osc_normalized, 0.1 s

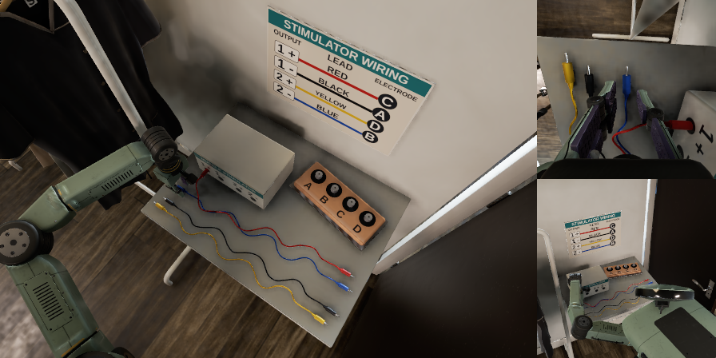R 726 171 40, 0 0 -100, 100 -10 0, 28. Base. Camera 441 -267 1020, 39 19 -90, 44 -90 0

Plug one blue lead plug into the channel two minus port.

[0.001, 0.000, -0.029, 0.000, 0.000, 0.000, 0.53, 0.000, 0.000, 0.000]
